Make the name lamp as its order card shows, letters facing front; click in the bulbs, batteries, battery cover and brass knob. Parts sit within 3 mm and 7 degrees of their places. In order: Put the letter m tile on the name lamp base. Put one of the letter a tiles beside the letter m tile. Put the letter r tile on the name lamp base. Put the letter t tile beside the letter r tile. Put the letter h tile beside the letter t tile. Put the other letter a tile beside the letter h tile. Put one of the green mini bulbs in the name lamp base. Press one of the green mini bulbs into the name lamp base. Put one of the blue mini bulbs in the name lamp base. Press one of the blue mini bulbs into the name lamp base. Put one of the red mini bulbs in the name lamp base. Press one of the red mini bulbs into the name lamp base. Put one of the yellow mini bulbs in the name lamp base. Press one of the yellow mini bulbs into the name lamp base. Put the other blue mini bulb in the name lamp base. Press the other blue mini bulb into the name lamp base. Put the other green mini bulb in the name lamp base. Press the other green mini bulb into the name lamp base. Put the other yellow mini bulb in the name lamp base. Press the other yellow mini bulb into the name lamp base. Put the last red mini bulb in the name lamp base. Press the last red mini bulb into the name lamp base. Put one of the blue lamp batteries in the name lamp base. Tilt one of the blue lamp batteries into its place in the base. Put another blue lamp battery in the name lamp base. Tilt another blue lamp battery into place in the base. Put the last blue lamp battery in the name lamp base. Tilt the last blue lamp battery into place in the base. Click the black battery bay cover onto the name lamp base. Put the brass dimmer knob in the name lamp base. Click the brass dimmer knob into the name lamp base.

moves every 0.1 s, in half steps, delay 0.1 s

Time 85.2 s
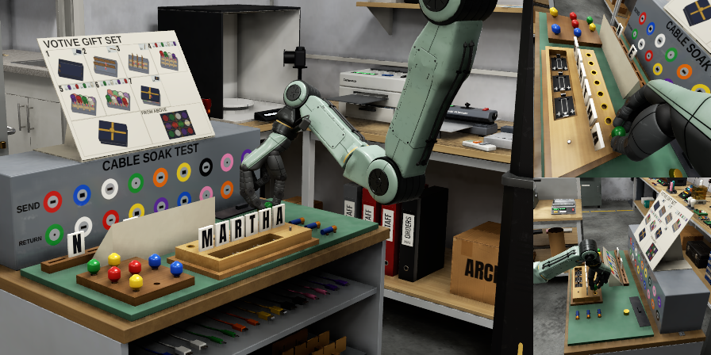C513 R505629733517598488402517493015t519537648i530571649m508572650r487552568e572601684

R499506502
R500508500
R500506500
R500504500t501512496i499495499
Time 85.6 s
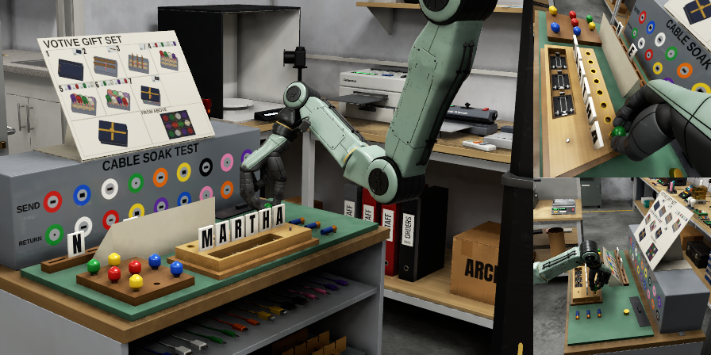C513 R505630734517598488402517493015t519537648i530571649m508572650r487552568e572601684

hold
hold
R500498500
R501492498
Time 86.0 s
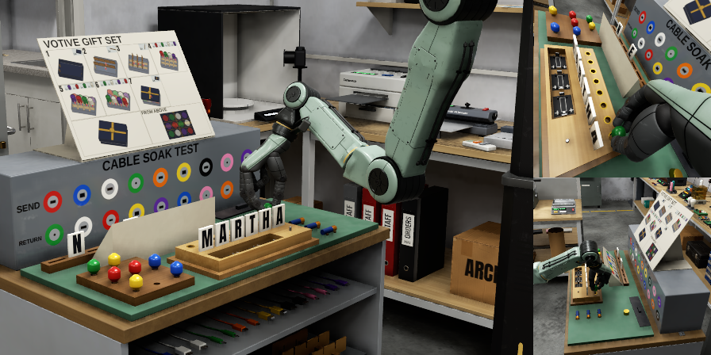C513 R504630734517598488402517493014t519538648i530571650m508572650r487552568e572601684

R499494496
R498498493
R499502496
R499506498
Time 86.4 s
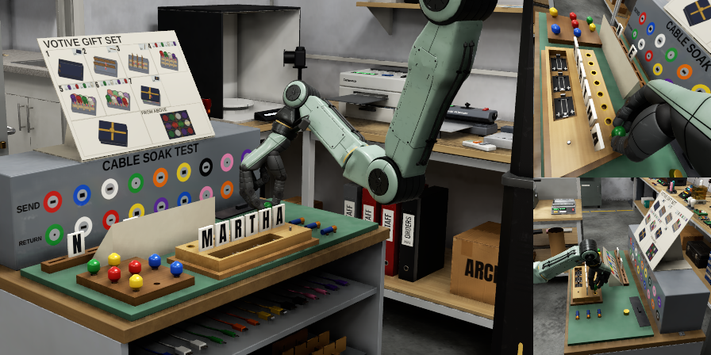C513 R504629733517598488402517493015t519538648i531571650m508572650r487552568e572601684

R500508500
R500506500
R500506500
hold
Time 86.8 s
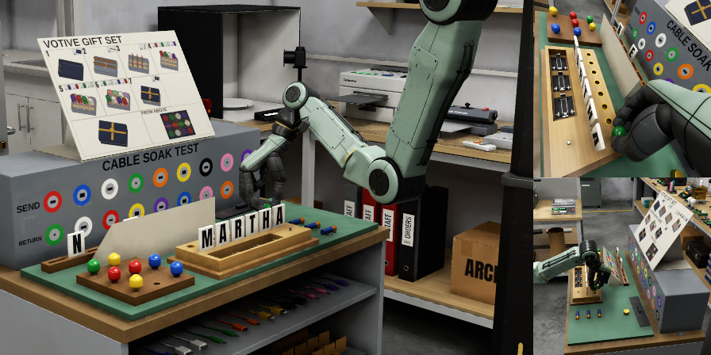C513 R504630733517598488402517493014t519538648i531571650m508572650r487552568e572601684

hold
R500498500
R502494501
R501494504
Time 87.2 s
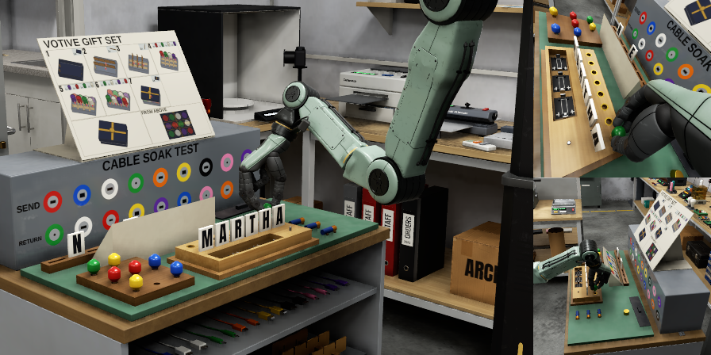C513 R504629733518598488402517493014t519538648i531571650m508572650r487552568e572601684

R500496506
R499502504
R499506502
R500508500
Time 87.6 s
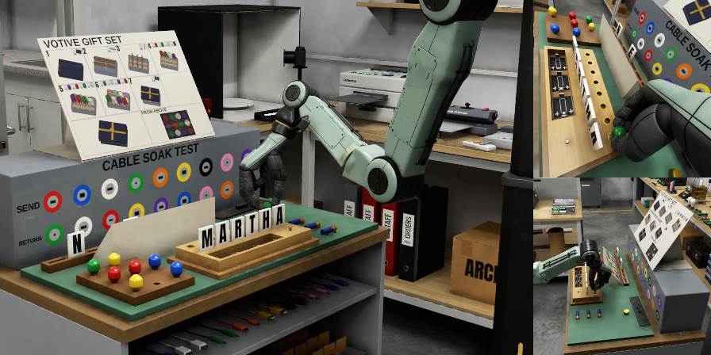C513 R504629734517598488402517493014t519538648i531571650m508572650r487552568e571601685

R500506500
R500504500
hold
hold
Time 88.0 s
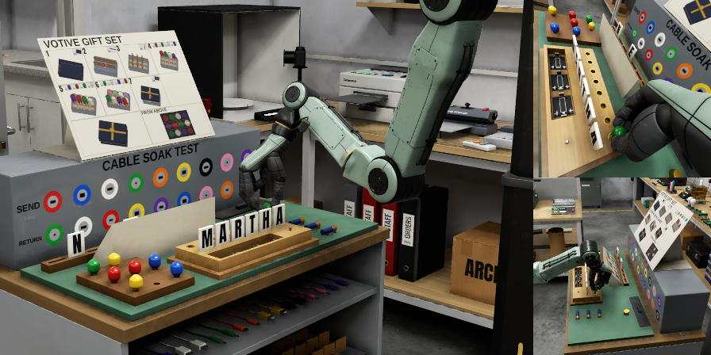C513 R504630734517598488402517493014t519538648i531571650m508572650r487552568e571601684

R500498500
R502492499
R505494497
R506498493t501511498i499494498m500493497
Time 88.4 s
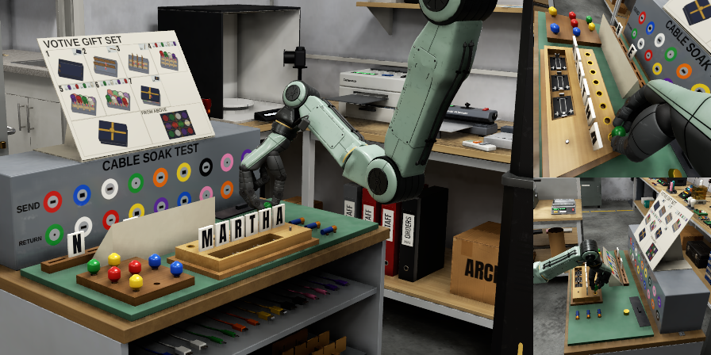C513 R504629734517598488402517493014t519538648i531571650m508572650r487552568e571601685

R506502495
R502506499
R500508500
R500506500
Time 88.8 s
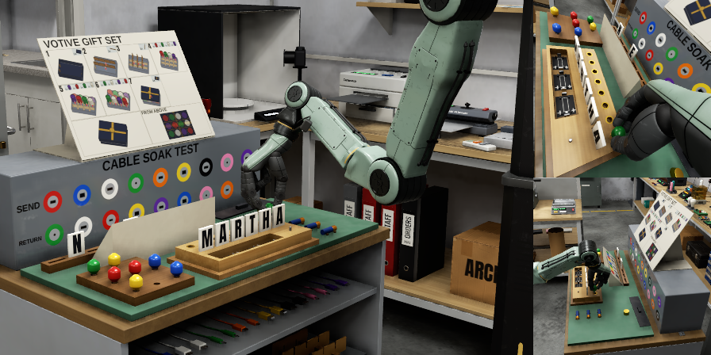C513 R505629733517598488402517493015t519537648i531571650m509572650r487552568e572602684

R501506498
hold
hold
R500506500
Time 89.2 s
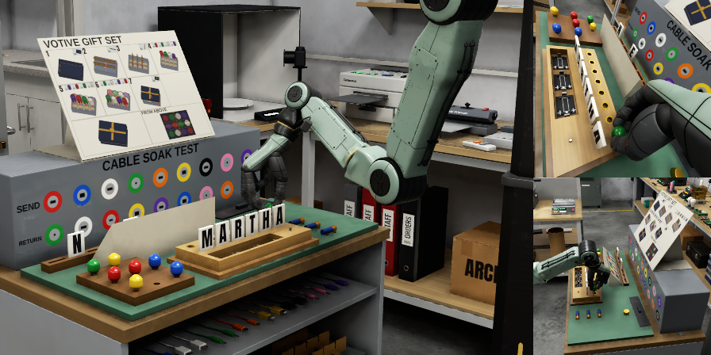C513 R505629733517598488402517493015t519537648i531571650m508572650r487552568e572602684

hold
R500500500
R500494500
R499494504
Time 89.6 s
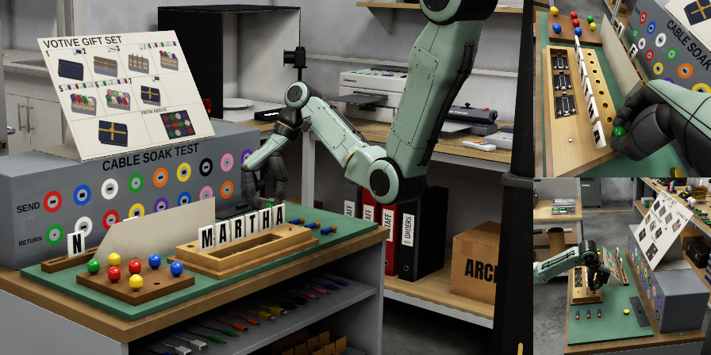C513 R505629733518598488402517493015t519537648i531571650m509572650r487552568e572602684

R500498506
R501504504
R499506502
R500506500
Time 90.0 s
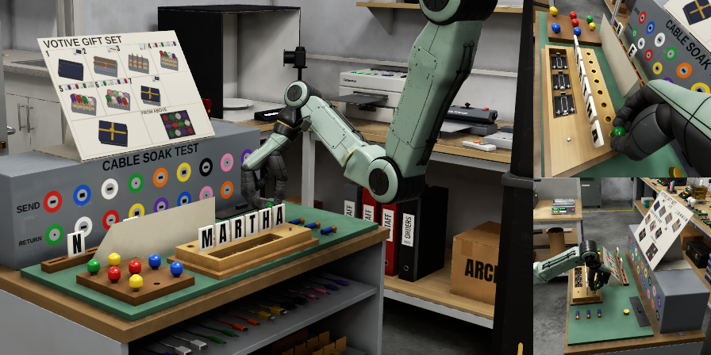C513 R505629734518598488402517493015t519537648i531571650m509572650r487552568e572601684

R500506500
R500506500
hold
hold
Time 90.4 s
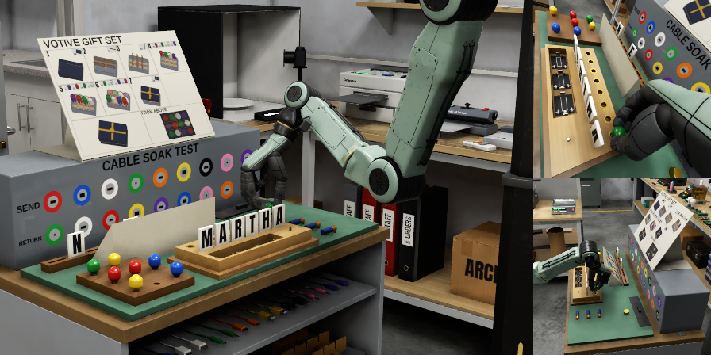C513 R505629734517598488402517493015t519537648i531571650m509572650r487552568e572601684

R499498498
R497490495
R497490497
hold
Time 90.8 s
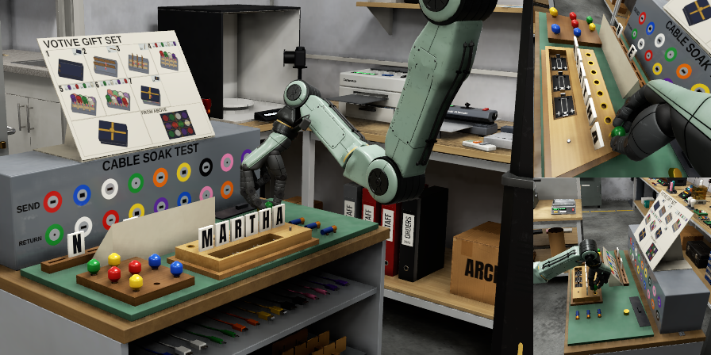C513 R505628734517598488402517493015t519537648i531571650m509572650r487552568e572601684

hold
hold
R500502500498500499500
R500504500
R500506500
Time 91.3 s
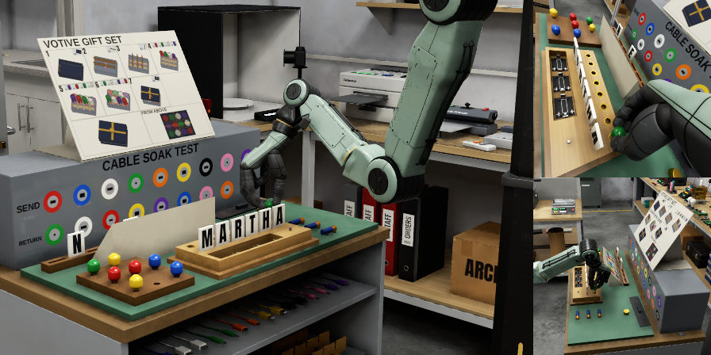C513 R505628733518598488402517493015t519537648i531571650m509572650r487552568e571601685

R500508500
R500508500
R500506500
R500506500
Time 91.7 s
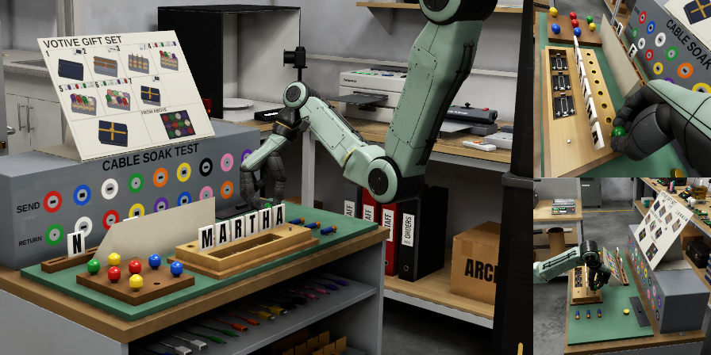C513 R505629734518598487402517493015t519537648i531571650m509572650r487552568e572601684

hold
hold
R501498498
R501494498
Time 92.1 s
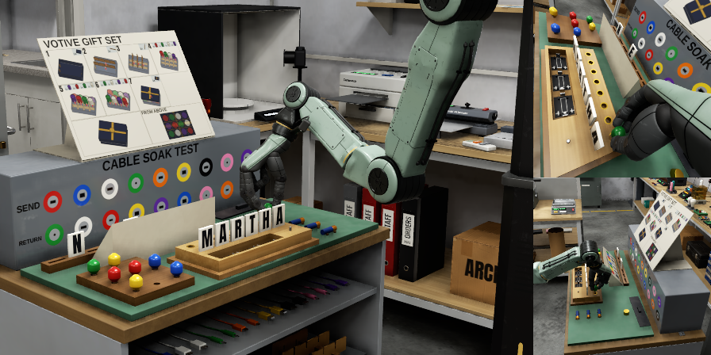C513 R504630734518598487402517493015t519537648i531570650m509572650r487552568e572601684

R498494499t502513496m499494497
hold
R498502499
R500506500
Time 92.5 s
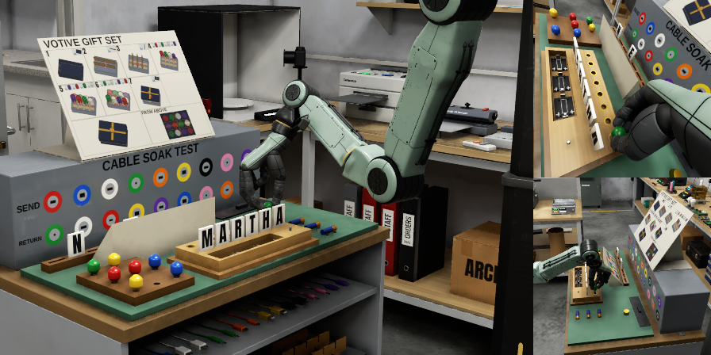C513 R504629733518598487402517493014t520538648i531571650m508572650r487552568e571601685

R500508500t501510498i499496499m500495498
R500506500t501508498m500496498
R500504500
Rt501510497m500495498
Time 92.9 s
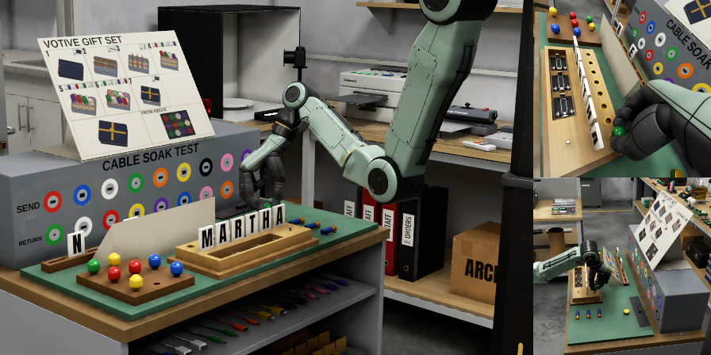C513 R504630734518598487402517493015t520537648i531571650m508572650r487552568e571601684

Rt501511497i499495498
Rt501512497i499494498m500494498
hold
R500498500
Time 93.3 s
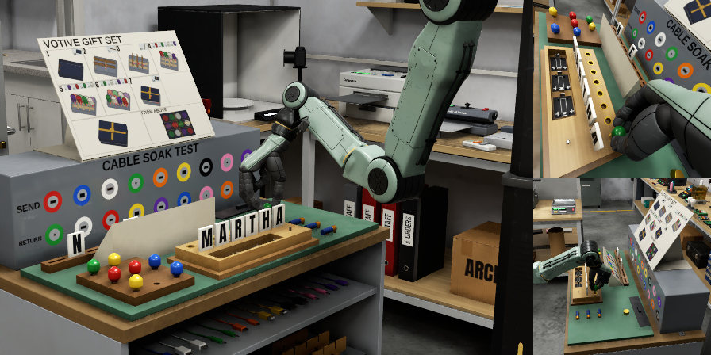C513 R504630734518598487402517493015t520538648i530571650m508572650r487552568e571601684

R500492500
R502494499
R506498500
R506502500
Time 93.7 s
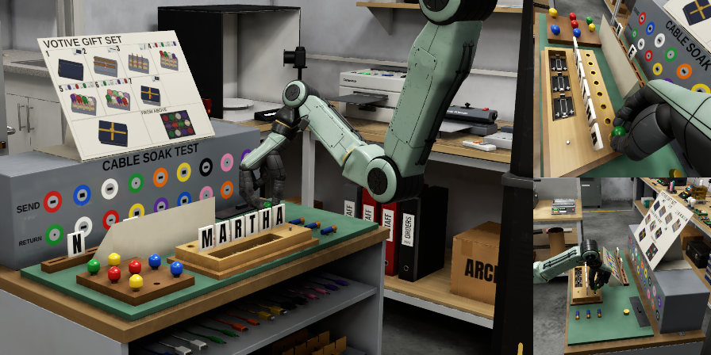C513 R504629734518598487402517493015t520538648i531571650m508572650r487552568e571601685

R502504501
R500508500
R500508500
hold
